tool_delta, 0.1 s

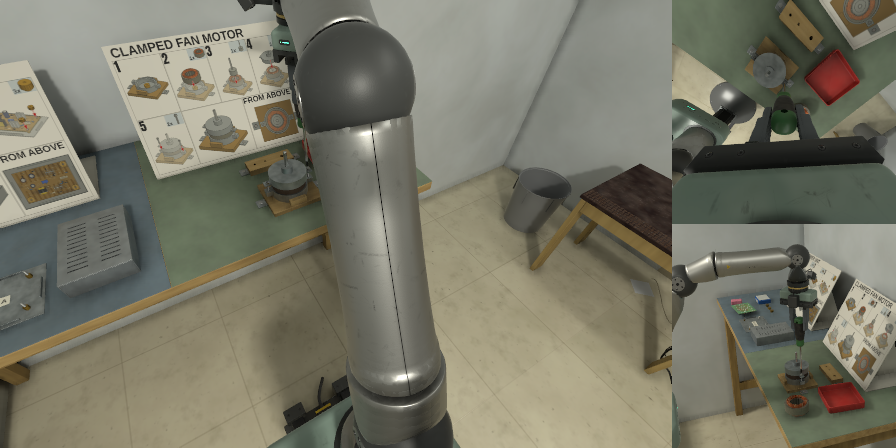R -66 298 615, 0 100 0, 27 0 96, 32. Base. Camera 539, 0 74 67, 100 0 0

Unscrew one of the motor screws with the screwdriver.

R500501507500500497492 B500500500
